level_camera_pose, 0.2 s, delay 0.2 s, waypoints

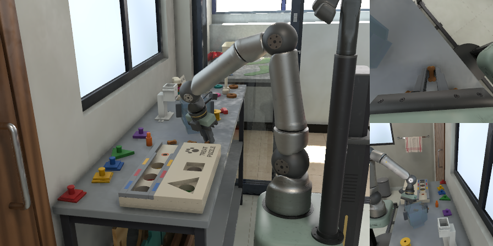R 72 547 1370, 29 92 28, 70 0 -71, 18. Camera 569, -1 33 94, 100 3 0
R518637592529592528570500429018

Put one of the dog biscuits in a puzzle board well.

R518637592529592528570500429015
